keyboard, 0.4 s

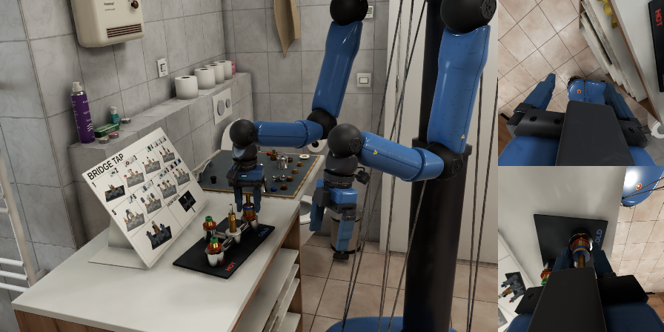R -40 579 1193, 0 100 0, 98 0 -22, 42. L 147 532 924, -18 98 -9, -44 0 90, 94. Base. Camera 1564, -2 36 93, 100 7 0

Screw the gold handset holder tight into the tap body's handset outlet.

R> r1 z4
